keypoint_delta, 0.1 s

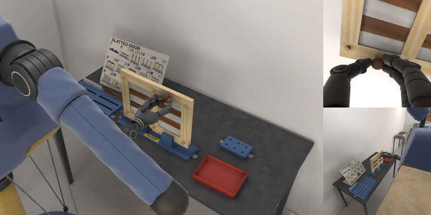R 18 1031 1287, 59 -1 81, -79 19 58, 23, tips 0 -24 176, 15 19 177, -15 23 178. Base. Camera 1331, 0 64 77, 100 0 0

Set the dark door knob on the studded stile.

R503497501483495512514512489t500512496i500492498m500488496 B500500500
